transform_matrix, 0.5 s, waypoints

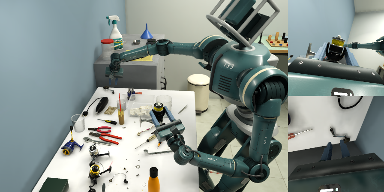R 538 -621 828, 10 -36 -93, 97 -15 17, 26. L 425 71 1009, 22 -87 45, -97 -21 6, 56. Base. Camera 691 967 1609, -19 -85 -49, -97 23 -2
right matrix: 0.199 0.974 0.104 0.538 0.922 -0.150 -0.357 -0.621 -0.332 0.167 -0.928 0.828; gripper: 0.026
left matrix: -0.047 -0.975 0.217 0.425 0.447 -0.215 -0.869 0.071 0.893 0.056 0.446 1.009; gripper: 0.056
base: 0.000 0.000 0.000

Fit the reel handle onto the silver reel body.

right matrix: 0.189 0.977 0.104 0.540 0.928 -0.142 -0.345 -0.620 -0.322 0.162 -0.933 0.818; gripper: 0.022
left matrix: -0.048 -0.975 0.217 0.425 0.448 -0.215 -0.868 0.071 0.893 0.056 0.447 1.009; gripper: 0.046
